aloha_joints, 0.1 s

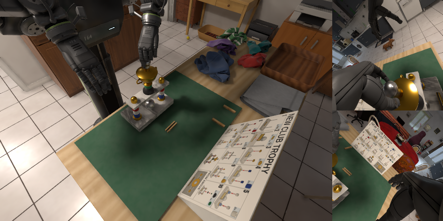R joints 147 60 -128 138 85 -69 72, 403 -197 354, -7 -2 -100, 100 4 -7, 81, tips 13 -13 102, 18 92 103, 3 92 104, -11 92 101, -23 89 85. L joints 146 20 -138 127 106 -14 31, 404 0 318, 0 0 -100, -53 85 0, 26, tips 13 -12 105, 12 -66 105, 5 -37 62, -9 -34 54, -18 -33 49. Torso joints 776. Base. Camera 777 -321 657, -39 47 -79, 74 67 3
[2.555, 0.355, -2.416, 2.215, 1.844, -0.244, 0.548, 0.33, 0.013, -0.012, 0.105, 0.012, -0.066, 0.105, 0.005, -0.037, 0.062, -0.009, -0.034, 0.054, -0.018, -0.033, 0.049, 2.567, 1.055, -2.240, 2.414, 1.490, -1.211, 1.258, 1.00, 0.013, -0.013, 0.102, 0.018, 0.092, 0.103, 0.003, 0.092, 0.104, -0.011, 0.092, 0.101, -0.023, 0.089, 0.085, 0.776, 0.000, 0.000, 0.000]

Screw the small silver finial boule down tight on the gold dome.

[2.709, 0.173, -2.510, 2.273, 1.378, -0.193, 1.381, 0.33, 0.013, -0.012, 0.104, 0.012, -0.066, 0.105, 0.005, -0.037, 0.062, -0.009, -0.034, 0.055, -0.017, -0.033, 0.050, 2.566, 1.054, -2.240, 2.415, 1.488, -1.210, 1.261, 1.00, 0.013, -0.014, 0.101, 0.018, 0.092, 0.102, 0.003, 0.092, 0.104, -0.011, 0.092, 0.101, -0.024, 0.090, 0.084, 0.777, 0.000, 0.000, 0.000]
